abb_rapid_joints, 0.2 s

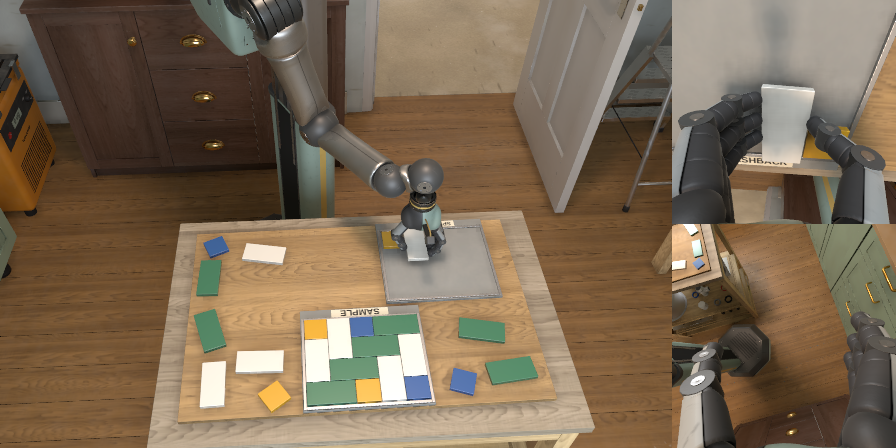R joints 78 120 -41 136 -70 47 172, 316 -375 1332, 40 45 -80, 74 -67 -1, 126, tips 0 -75 145, 23 74 147, 0 74 147, -23 74 147. L joints -14 0 95 103 45 -109 13, -93 597 888, -2 0 -100, 88 -48 -2, 45, tips 0 33 144, 23 -30 146, 0 -30 146, -23 -30 147. Torso joints 877. Base. Camera 597 1315 2063, -36 -56 -75, -84 54 0
T_ROB_R: MoveAbsJ [77.7,120.5,-40.6,135.8,-70.2,47.0,172.4], vmax, fine, tool0;
T_ROB_R: g_MoveTo 126.1;
T_ROB_R: Set_thumb [0.0,-75.3,145.1];
T_ROB_R: Set_index [23.0,73.6,146.7];
T_ROB_R: Set_middle [0.0,73.6,146.7];
T_ROB_R: Set_ring [-23.0,73.6,146.7];
T_ROB_L: MoveAbsJ [-14.5,0.1,94.8,102.7,45.0,-109.1,12.9], vmax, fine, tool0;
T_ROB_L: g_MoveTo 45.1;
T_ROB_L: Set_thumb [0.0,32.9,144.4];
T_ROB_L: Set_index [23.0,-29.9,146.3];
T_ROB_L: Set_middle [0.0,-29.9,146.3];
T_ROB_L: Set_ring [-23.0,-29.8,146.7];
Set_torso [877.4];
Set_base [0.0,0.0,0.0];

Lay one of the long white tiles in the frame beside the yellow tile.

T_ROB_L: MoveAbsJ [-14.3,-0.3,94.5,102.9,45.1,-108.8,13.1], vmax, fine, tool0;
T_ROB_L: g_MoveTo 30.2;
T_ROB_L: Set_thumb [0.0,23.9,143.4];
T_ROB_L: Set_index [23.0,-24.9,146.3];
T_ROB_L: Set_middle [0.0,-25.9,146.3];
T_ROB_L: Set_ring [-23.0,-24.8,145.7];
